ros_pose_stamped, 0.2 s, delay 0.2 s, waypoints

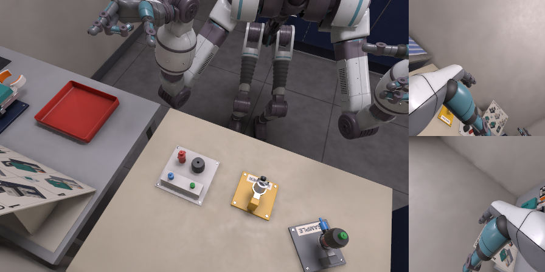R 625 -484 377, 100 5 2, 4 -98 18, 79, tips 21 -12 152, 21 119 156, 8 54 93. L 630 113 362, 8 -100 -5, -99 -8 -6, 119, tips 21 13 152, 30 -130 154, 6 -130 154. Camera 1098 -239 744, -52 -5 -85, -12 99 2
right_pose: {position: {x: 0.6251, y: -0.4837, z: 0.3772}, orientation: {x: 0.694, y: 0.080, z: 0.714, w: 0.048}}
right_gripper: {position: 0.0785}
right_thumb: {thumb_x: 0.0215, thumb_y: -0.0122, thumb_z: 0.1523}
right_index: {index_x: 0.0212, index_y: 0.1193, index_z: 0.1557}
right_middle: {middle_x: 0.0084, middle_y: 0.0542, middle_z: 0.0929}
left_pose: {position: {x: 0.6295, y: 0.1132, z: 0.3615}, orientation: {x: 0.518, y: -0.508, z: 0.521, w: 0.450}}
left_gripper: {position: 0.1190}
left_thumb: {thumb_x: 0.0213, thumb_y: 0.0135, thumb_z: 0.1519}
left_index: {index_x: 0.0299, index_y: -0.1296, index_z: 0.1536}
left_middle: {middle_x: 0.0058, middle_y: -0.1301, middle_z: 0.1545}

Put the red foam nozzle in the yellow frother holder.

right_pose: {position: {x: 0.6191, y: -0.4340, z: 0.3772}, orientation: {x: 0.729, y: 0.284, z: 0.622, w: -0.036}}
right_gripper: {position: 0.0566}
right_thumb: {thumb_x: 0.0216, thumb_y: 0.0052, thumb_z: 0.1533}
right_index: {index_x: 0.0214, index_y: 0.1067, index_z: 0.1545}
right_middle: {middle_x: 0.0082, middle_y: 0.0542, middle_z: 0.0931}
left_pose: {position: {x: 0.6290, y: 0.1128, z: 0.3619}, orientation: {x: 0.517, y: -0.509, z: 0.521, w: 0.450}}
